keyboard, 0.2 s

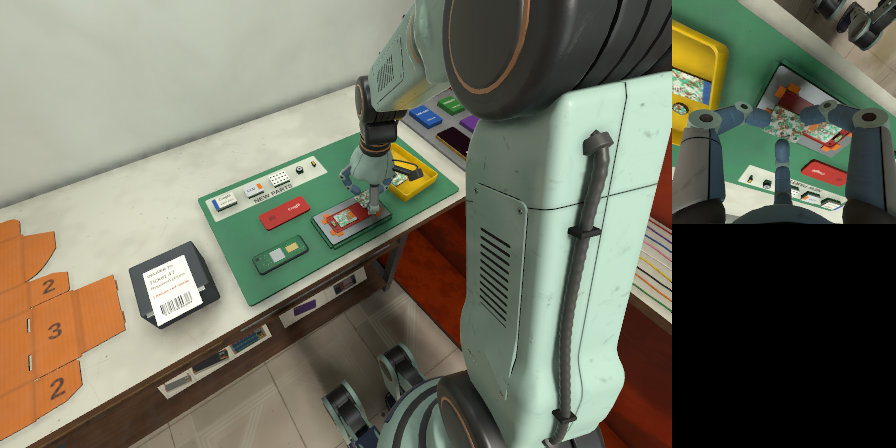R 74 533 463, 0 100 1, -83 1 -55, 38, tips 0 -24 132, 25 13 132, -25 12 132. Base. Camera 1384, 0 81 59, 100 0 0

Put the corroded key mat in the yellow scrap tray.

> d25 r6 w28 q1 x15 middle 1 1 0
